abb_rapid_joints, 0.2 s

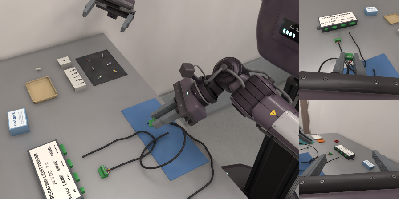R joints 65 121 -124 97 59 59 -99, 303 -518 233, 83 55 -7, 55 -79 27, 110. L joints 46 13 -85 114 -11 -74 -107, 390 -181 135, 63 -45 -63, -58 -81 0, 19. Torso joints 749. Camera 763 213 707, -48 -55 -68, -76 65 2
T_ROB_R: MoveAbsJ [65.2,121.3,-124.1,97.1,59.4,58.5,-99.5], vmax, fine, tool0;
T_ROB_R: g_MoveTo 110.0;
T_ROB_L: MoveAbsJ [45.6,12.7,-85.5,114.0,-11.2,-74.0,-106.7], vmax, fine, tool0;
T_ROB_L: g_MoveTo 19.5;
Set_torso [748.9];

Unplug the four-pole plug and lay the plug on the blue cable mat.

T_ROB_R: MoveAbsJ [65.4,121.2,-124.2,97.0,59.4,58.6,-99.4], vmax, fine, tool0;
T_ROB_L: MoveAbsJ [50.9,17.3,-96.1,114.2,-5.9,-66.0,-104.9], vmax, fine, tool0;
T_ROB_L: g_MoveTo 0.0;
